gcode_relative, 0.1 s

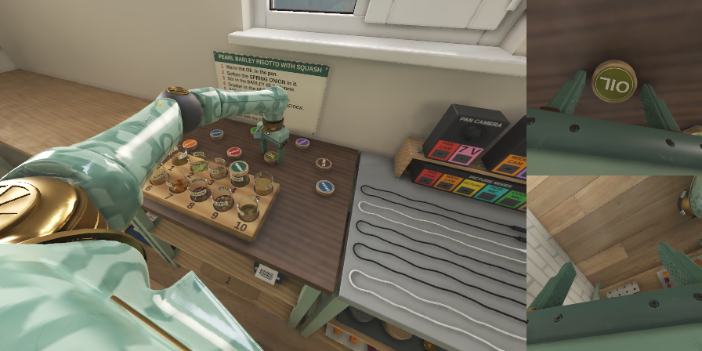R 29 -605 729, 0 -1 -100, -1 100 -1, 110. L 618 398 844, 2 1 -100, 10 99 1, 72. Base. Head 40 45. Camera 155 52 1311, 54 45 -71, 64 -77 0

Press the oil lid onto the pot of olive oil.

G4 P0
